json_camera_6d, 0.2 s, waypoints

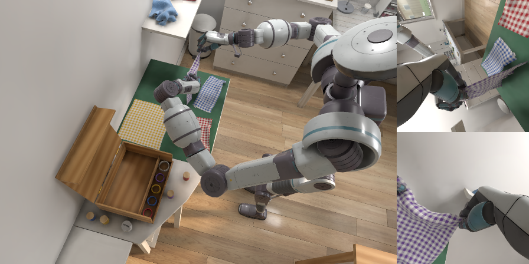R 16 -450 1489, -59 28 76, -77 -47 -43, 0, tips 20 52 154, 30 67 156, 5 61 154. L -45 -276 1409, -5 -59 80, -98 -12 -14, 0, tips 18 -47 154, 30 -60 154, 5 -62 155. Base. Camera 1328, 9 -48 -87
{"right": {"position": [0.016, -0.450, 1.489], "rotation": [-0.241, 0.836, -0.493, -0.770, -0.474, -0.427], "gripper": 0.000, "thumb": [0.020, 0.052, 0.154], "index": [0.030, 0.067, 0.156], "middle": [0.005, 0.061, 0.154]}, "left": {"position": [-0.045, -0.276, 1.409], "rotation": [-0.179, 0.795, 0.579, -0.983, -0.115, -0.145], "gripper": 0.000, "thumb": [0.018, -0.047, 0.154], "index": [0.030, -0.060, 0.154], "middle": [0.005, -0.062, 0.155]}, "base": [0.000, 0.000, 0.000]}

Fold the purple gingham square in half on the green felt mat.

{"right": {"position": [0.005, -0.451, 1.495], "rotation": [-0.245, 0.834, -0.493, -0.743, -0.489, -0.457], "gripper": 0.000, "thumb": [0.022, 0.064, 0.150], "index": [0.029, 0.058, 0.153], "middle": [0.006, 0.059, 0.153]}, "left": {"position": [-0.055, -0.276, 1.413], "rotation": [-0.179, 0.795, 0.579, -0.983, -0.115, -0.146], "gripper": 0.000, "thumb": [0.022, -0.059, 0.150], "index": [0.029, -0.054, 0.152], "middle": [0.006, -0.058, 0.153]}, "base": [0.000, 0.000, 0.000]}
